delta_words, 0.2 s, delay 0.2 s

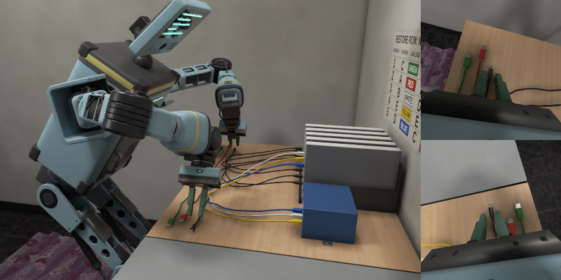R -33 467 946, -12 82 -56, -98 0 21, 19. L 111 467 1621, 13 81 57, 98 0 -22, 19. Base. Camera 509, 0 27 96, 100 -1 0

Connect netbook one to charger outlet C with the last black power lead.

R left 3 down 28 near 11 tipaway 0 L right 2 down 28 away 9 ccw 1 B500500500
